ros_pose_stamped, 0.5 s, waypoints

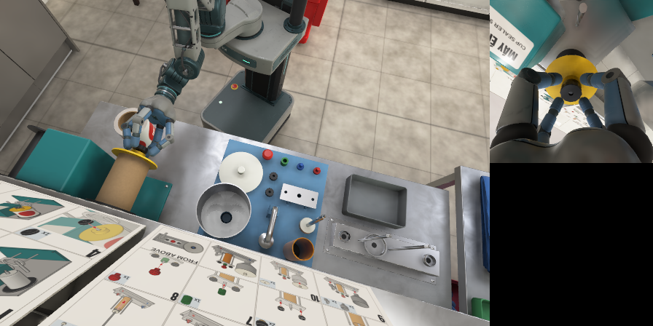R 706 113 235, 94 34 0, -34 94 3, 51, tips 0 -35 157, 35 0 157, 0 35 157, -35 0 157. Base. Camera 783 500 850, -31 -20 -93, -58 82 2
pose: {position: {x: 0.7056, y: 0.1131, z: 0.2349}, orientation: {x: -0.112, y: 0.699, z: 0.129, w: 0.695}}
gripper: {position: 0.0509}
thumb: {thumb_x: 0.0000, thumb_y: -0.0354, thumb_z: 0.1571}
index: {index_x: 0.0345, index_y: 0.0000, index_z: 0.1570}
middle: {middle_x: 0.0000, middle_y: 0.0345, middle_z: 0.1570}
ring: {ring_x: -0.0347, ring_y: 0.0000, ring_z: 0.1572}
base: {forward: 0.0000, left: 0.0000, turn_left: 0.000}

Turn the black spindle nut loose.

pose: {position: {x: 0.7045, y: 0.1123, z: 0.2348}, orientation: {x: 0.161, y: 0.691, z: 0.381, w: 0.593}}
gripper: {position: 0.0520}
thumb: {thumb_x: 0.0000, thumb_y: -0.0358, thumb_z: 0.1570}
index: {index_x: 0.0354, index_y: 0.0000, index_z: 0.1572}
middle: {middle_x: 0.0000, middle_y: 0.0351, middle_z: 0.1571}
ring: {ring_x: -0.0353, ring_y: 0.0000, ring_z: 0.1574}
base: {forward: -0.0002, left: 0.0000, turn_left: 0.000}
